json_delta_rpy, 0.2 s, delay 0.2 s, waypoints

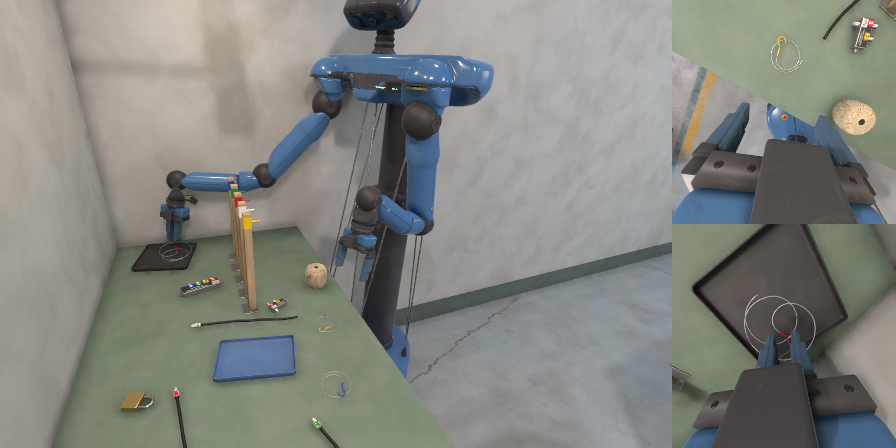R 629 -466 74, 20 -2 -98, 55 -83 12, 21. L 329 216 149, 22 0 -98, 0 -100 0, 94. Base. Camera 971 821 700, -62 -66 -42, -74 67 5

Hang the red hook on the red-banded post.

{"right": {"position": {"x": 3.9, "y": -1.2, "z": -12.9}, "rotation": {"roll": -4.4, "pitch": 7.3, "yaw": 11.2}}, "left": {"position": {"x": 0.0, "y": 0.2, "z": 0.3}, "rotation": {"roll": 0.1, "pitch": 0.2, "yaw": 0.0}}, "base": {"forward": 0.1, "left": -0.2, "turn_left": 0.0}}
